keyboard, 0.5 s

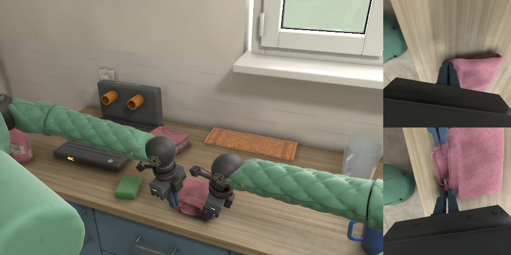R 39 722 808, -21 94 28, 34 -19 92, 6. L -70 725 862, 13 98 13, 61 -18 77, 3. Camera 744, -1 47 88, 100 2 0

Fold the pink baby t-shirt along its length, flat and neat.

R> d1 r9 w1 x1 L> d1 r10 w2 x3
